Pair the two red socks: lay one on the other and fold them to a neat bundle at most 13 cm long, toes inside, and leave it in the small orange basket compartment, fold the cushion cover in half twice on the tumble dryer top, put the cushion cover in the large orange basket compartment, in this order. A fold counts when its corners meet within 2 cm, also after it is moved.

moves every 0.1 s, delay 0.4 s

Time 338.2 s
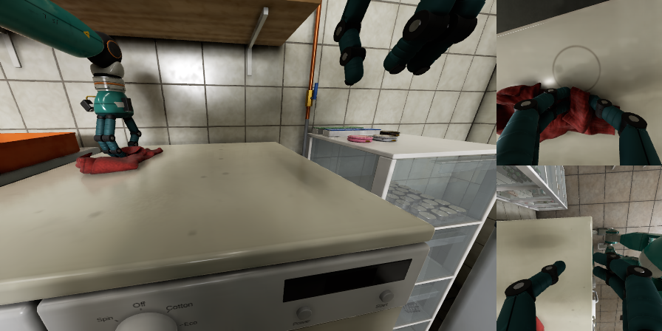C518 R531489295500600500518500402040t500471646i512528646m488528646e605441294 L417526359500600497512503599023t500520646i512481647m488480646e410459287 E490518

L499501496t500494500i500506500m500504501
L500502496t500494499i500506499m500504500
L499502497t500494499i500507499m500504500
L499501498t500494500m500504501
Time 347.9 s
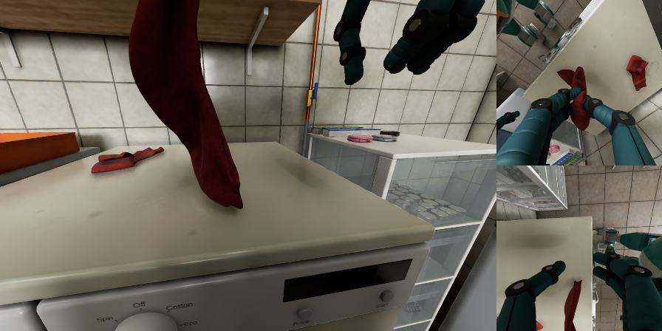C518 R531489295500600500518500402040t500471646i512528646m488528646e605440294 L484469293496598521423484562000t500509645i512496647m488496646e412413266 E490518

L493516526500506501500
L493517525500507501500
L493519524500508501500e499512508
L492521524500509502500e499512508
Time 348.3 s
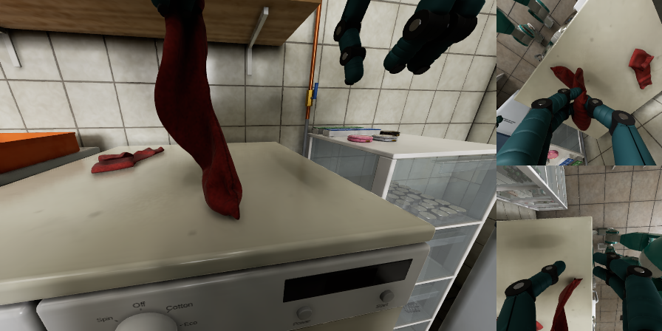C518 R531489295500600500518500402040t500471646i512528646m488528646e605440294 L482476302496598520427484566000t500509645i512496647m488496646e411419271 E490518

L492522524499510502500e499515509
L493524523498510501500
L493524522499510501500
L493523522499511502500
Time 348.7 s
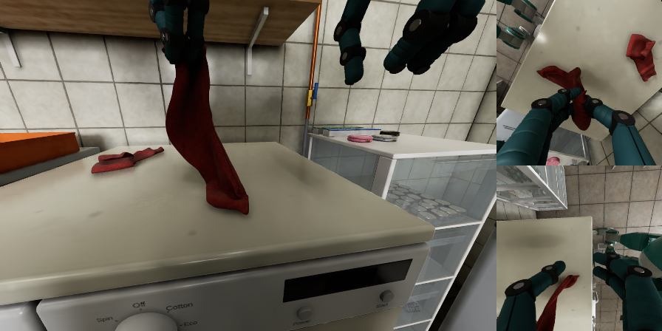C518 R531489295500600500518500402040t500471646i512528646m488528646e605440294 L478485313497598519435483574000t500509645i512496647m488496646e410425274 E490518

L493523521499511502500
L493523520499510501500
L494523518499510501500
L494523516499510501500
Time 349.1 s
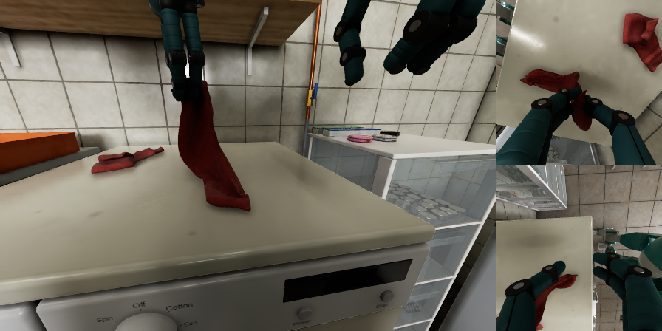C518 R531489295500600500518500402040t500471646i512528646m488528646e605440294 L475495323497598518448484584000t500509645i512496647m488496646e410433279 E490518

L494523516499510501500
L495523516499510501500
L495521514498509502500
L495518513498508501500
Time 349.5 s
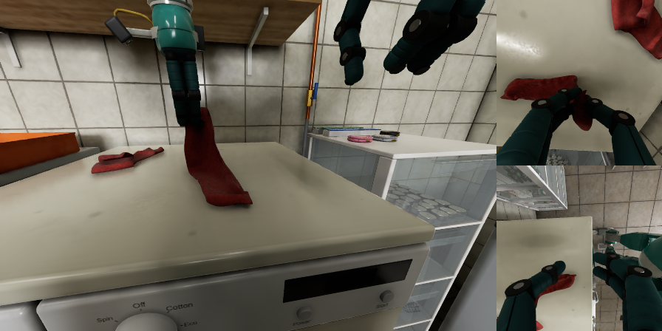C518 R531489295500600500518500402040t500471646i512528646m488528646e605440294 L472505332498599515462485591000t500509645i512496647m488496646e410440282 E490518

L496516512498507500500
L496515510497507500500
L496513509497506500500
L497512509498505500500
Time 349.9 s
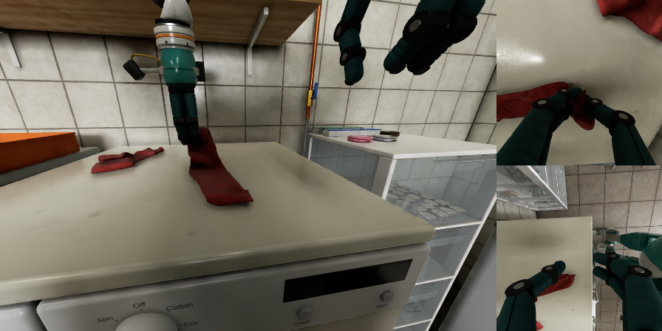C518 R531489295500600500518500402040t500471646i512528646m488528646e605440294 L470515338498599512476487596000t500509645i512496647m488496646e412447285 E490518

L498509507499504500500
L499506504499503500500
L499503502
hold
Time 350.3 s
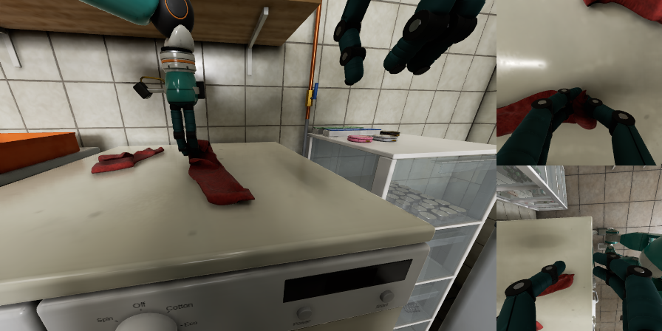C518 R531489295500600500518500402040t500471646i512528646m488528646e605440294 L468522343499600508486492599000t500509645i512496647m488496646e414452287 E490518

hold
L495500498500498500500
L489499496499495500500e492496496
L482499493499492500500e486495493
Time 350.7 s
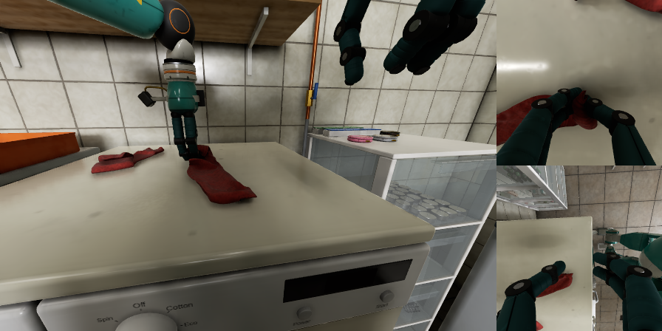C518 R531489295500600500518500402040t500471646i512528646m488528646e605440294 L468524344499600507489493599000t500509645i512496647m488496646e415453288 E490518

L478498492499490499500e481495490
L476500491499491499500e480495489
L477500491499493499500e482496490
L479500491498495500500e483499490
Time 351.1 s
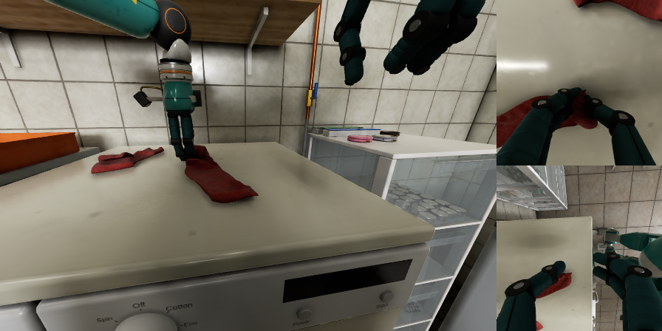C518 R531489295500600500518500402040t500471646i512528646m488528646e605440294 L464524343499600506484494599000t500509645i512496647m488496646e411452286 E490518

L481499492498497500500
L488500497499501500500
L496501502499505500500
L505502508499508500500
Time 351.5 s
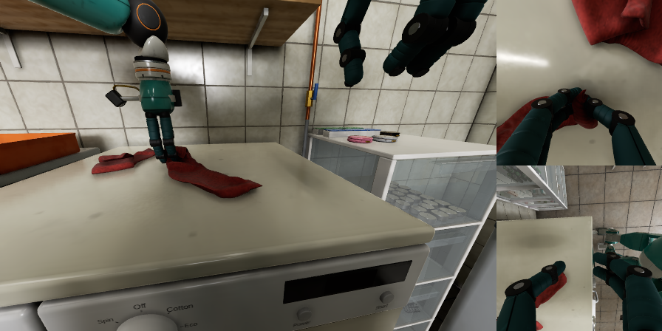C518 R531490295500600500518500402040t500471646i512528646m488528646e605441294 L454524339499600505472495596000t500509645i512496647m488496646e403451281 E490518

L511502511499510500500
L512502512499511500500
L513502511499511500500
L514502509499510500500
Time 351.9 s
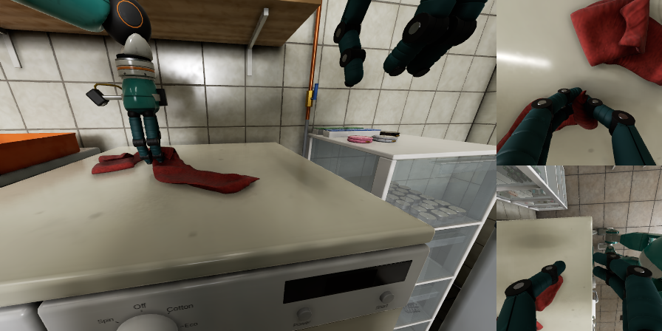C518 R531490295500600500518500402040t500471646i512528646m488528646e605441294 L450524338500600503475497597000t500509645i512496647m488496646e402452281 E490518

L514502508499508500500
L511501506500506500500
L507501504500504500500
L503500502500502500500
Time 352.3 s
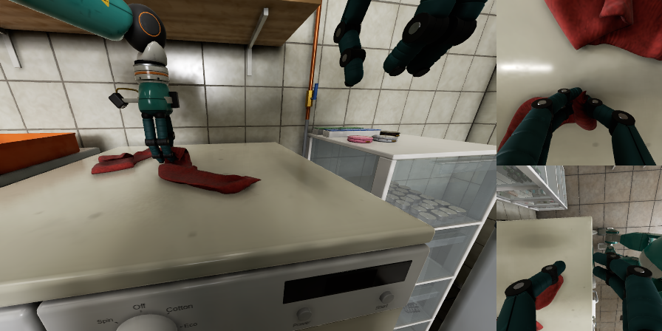C518 R531490295500600500518500402040t500471646i512528646m488528646e605441294 L456525343500600501491499600000t500509645i512496647m488496646e409454285 E490518

L501500500
hold
hold
L501501498
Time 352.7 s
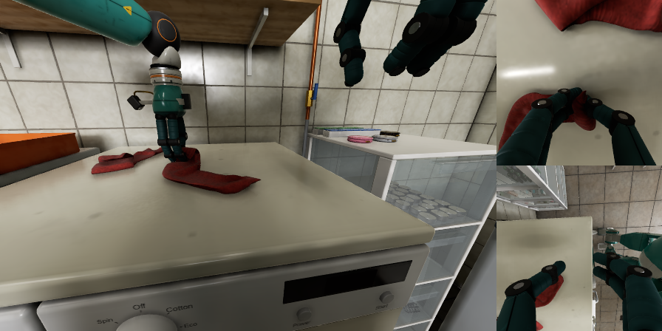C518 R531490295500600500518500402040t500471646i512528646m488528646e605441294 L460526345500600500499500600000t500509645i512496647m488496646e413455287 E490518

L503502496
L505502493
L507501490
L508500489
L508500489500499500500
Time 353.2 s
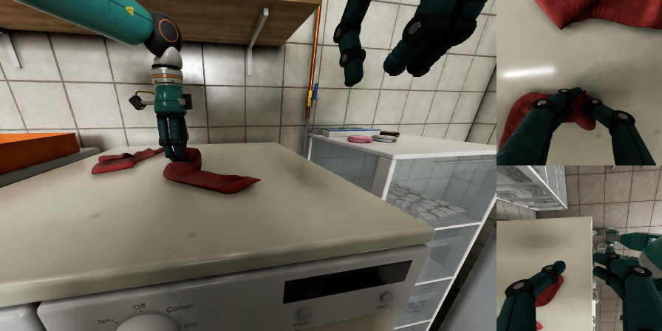C518 R531490295500600500518500402040t500471646i512528646m488528646e605441294 L460526345500600500499500600000t500509645i512496647m488496646e413455287 E490518

L509500489
L508500489
L506500491
L504500494
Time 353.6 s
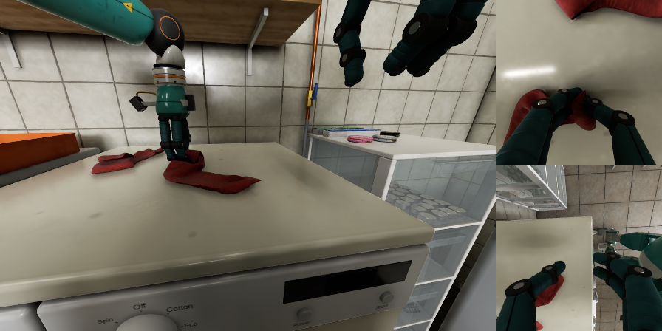C518 R531490295500600500518500402040t500471646i512528646m488528646e605441294 L463526341500600500499500600000t500509645i512496647m488496646e412454287 E490518

L503500497
hold
hold
hold
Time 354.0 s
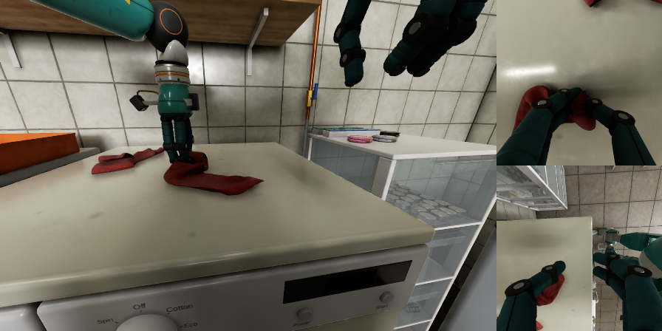C518 R531490295500600500518500402040t500471646i512528646m488528646e605441294 L467526336500600500499500600000t500509645i512496647m488496646e411453286 E490518

R496503502500498500500t500505500i500496500m500496500
R491507504500494500500
R484513507500490500500t500505500i500496500m500496500
R478518510500486500500t500504500i500496501m500496501
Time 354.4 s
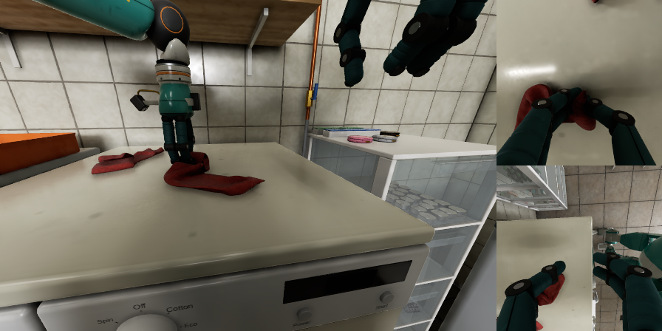C518 R531490295500600500518500402040t500471646i512528646m488528646e605441294 L467526336500600500498500600000t500509645i512496647m488496646e412453286 E490518

R474521511499484500500t500503500i500496501m500496501
R473523512499483500500t500506498i500496499m500497499
R472523512500482500500t500501500i500498500m500498500
R472523512500482500500
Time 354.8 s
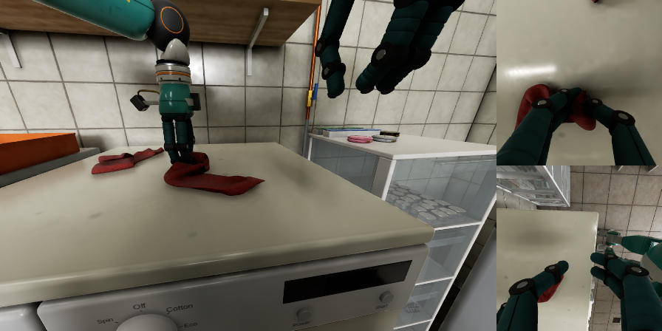C518 R524495298500600500532500405030t500476646i512524646m488524646e599444300 L467526336500600500499500600000t500509645i512496647m488496646e412453286 E490518

R472522512500483500500
R473522512500485500500e473512511
R474521512500488500500e475511509
R474520511501492500500e476513508
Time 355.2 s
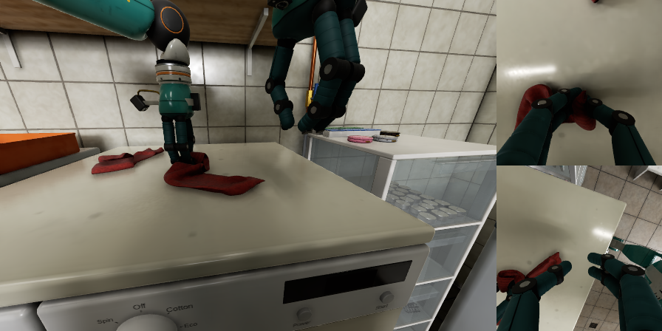C518 R512505303500600499556499417024t500479645i512521647m488521647e587451308 L467526336500600500499500600000t500509645i512496647m488496646e412453286 E490518

R476519510e477511506 L500500500500499500500
R478520509500499501500e479510504 L500501500
R482518508500500501500e484510503
R488516505
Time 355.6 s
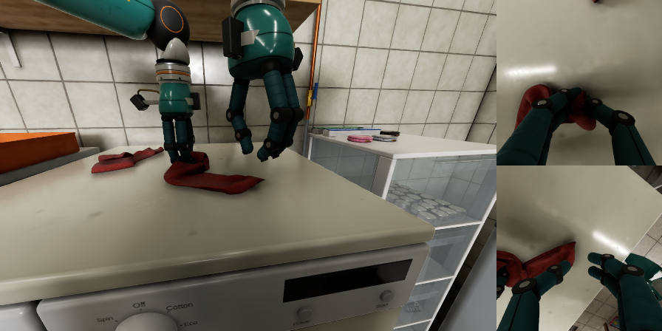C518 R500514308501600499570499429025t500479646i512521647m488521647e575457312 L467526336500600500499500600000t500509645i512496647m488496646e411453286 E490518

R493514502
R497511502
R500508500
R500505500
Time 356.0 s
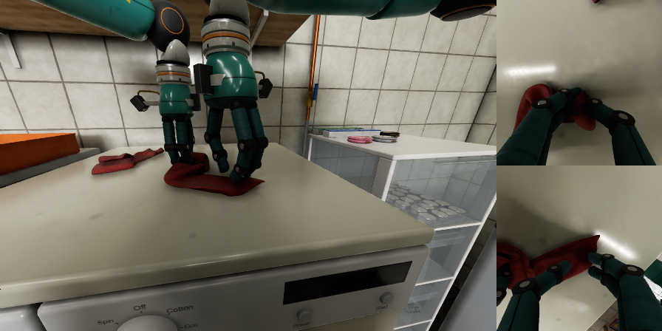C518 R492523311501600499571499429025t500479646i512521647m488521647e567461313 L467526336500600500498500600000t500509645i512496647m488496646e412454286 E490518

hold
hold
hold
R501501497 L498500500
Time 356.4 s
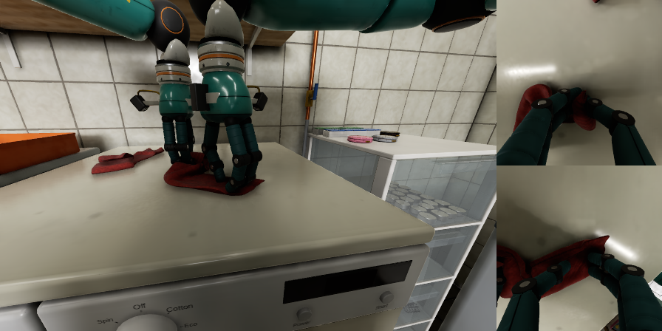C518 R491526312500600499571499429025t500479646i512521647m488521647e566464314 L467526336500600500498500600000t500509645i512496647m488496646e412453286 E490518

R502501494 L496499500
R503501490 L494498500500499500500
R504501487i500500499 L493498501500498500500
R504501486 L492499501
R504501485t500499500 L492499500500498500500
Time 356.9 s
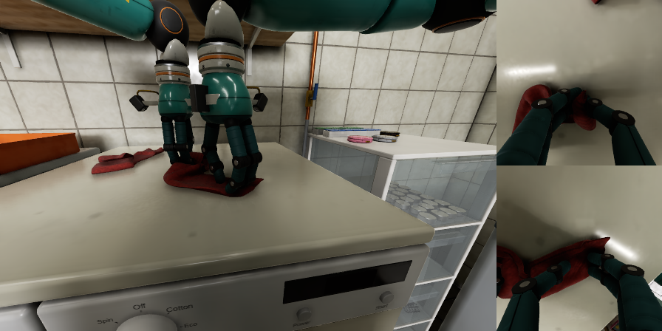C518 R492526311500600499571499429024t500479646i512520647m488520647e567464314 L466526336500600500498500600000t500509645i512496647m488496646e411453286 E490518

R504501485i500501500m500501500 L492498500
R504501486 L493498500500499500500
R504501489 L494499501500499500500
R503501492i500500501m500501500 L496499501500499500500
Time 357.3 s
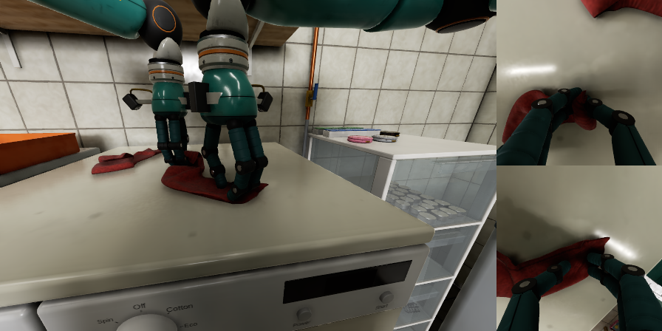C518 R493526305500600499571499429024t500478646i512520646m488520647e568464314 L463525336500600500495500600000t500509645i512496647m488496646e409453285 E490518

L498500500
Rt500501500
L500500500
Ri500501500m500502500
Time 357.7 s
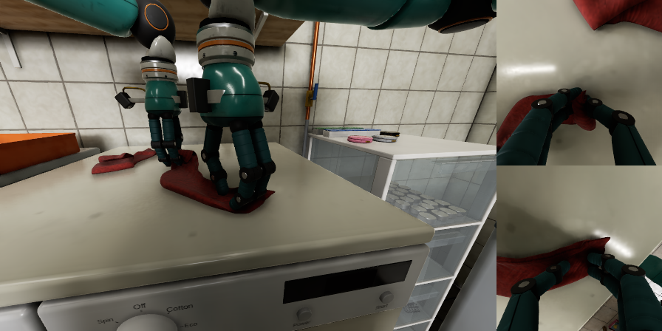C518 R494526300500600499571500429025t500478645i512520646m488520646e568464313 L460525336500600500493500600000t500509645i512496647m488496646e407453284 E490518

Lt500472483i500523487m500520489
L500500502t500483490i500512492m500510494
L501500503t500503498i500492498m500491499
Rm500501501 L502500503t500518500i500481499m500479500
L502501504500501500500t500522501i500477500m500476501
L502501506t500520501i500479501m500480501
